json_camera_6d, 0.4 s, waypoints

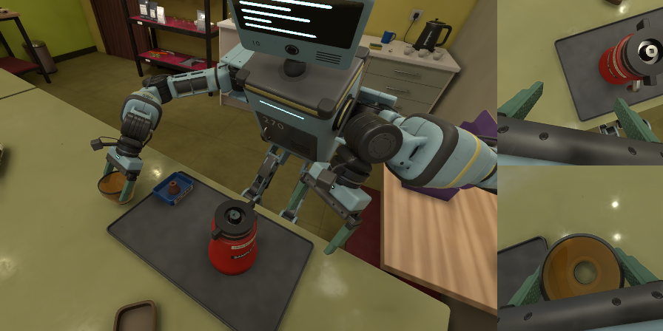R -417 70 725, -43 88 20, -77 -47 44, 98. L 128 123 481, -37 82 44, -47 -58 67, 110. Base. Camera 633, 7 -74 -67
{"right": {"position": [-0.417, 0.070, 0.725], "rotation": [-0.480, -0.030, -0.877, -0.767, -0.471, 0.436], "gripper": 0.098}, "left": {"position": [0.128, 0.123, 0.481], "rotation": [-0.801, -0.039, -0.597, -0.470, -0.576, 0.669], "gripper": 0.110}, "base": [0.000, 0.000, 0.000]}

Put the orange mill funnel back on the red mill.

{"right": {"position": [-0.418, 0.071, 0.725], "rotation": [-0.481, -0.032, -0.876, -0.766, -0.470, 0.437], "gripper": 0.096}, "left": {"position": [0.163, 0.130, 0.472], "rotation": [-0.684, -0.013, -0.729, -0.595, -0.569, 0.568], "gripper": 0.110}, "base": [0.000, 0.000, 0.000]}
